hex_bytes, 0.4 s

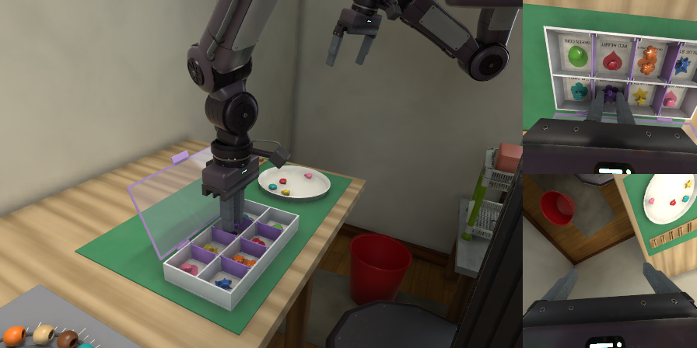R 227 103 949, -18 96 19, -79 -2 -61, 110. L -41 346 535, 1 100 0, -49 1 -87, 20. Camera 1169, 1 42 91, 100 -3 0

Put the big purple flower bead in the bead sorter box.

8008008008008008000007FE80C8DE7F37FE801BB3
